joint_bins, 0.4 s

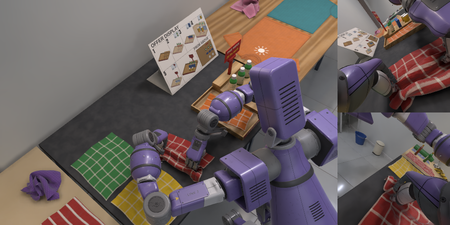R joints 126 -4 -90 97 103 -56 -22, 313 228 26, 0 -1 -100, -48 88 -1, 0, tips 17 49 123, 21 65 124, 4 55 126, -13 56 122. L joints 100 86 -63 109 112 -61 -40, 463 323 26, 1 -1 -100, -55 83 -1, 0, tips 16 -43 122, 20 -57 125, 4 -55 124, -12 -52 122. Torso joints 274. Base. Camera -282 653 1256, 57 -29 -77, -48 -88 -3

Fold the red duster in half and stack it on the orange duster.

134 131 133 134 128 127 138 0 128 128 128 128 128 128 128 128 128 128 128 128 134 123 134 126 129 114 131 0 128 128 128 128 128 128 128 128 128 128 128 128 128 128 128 128
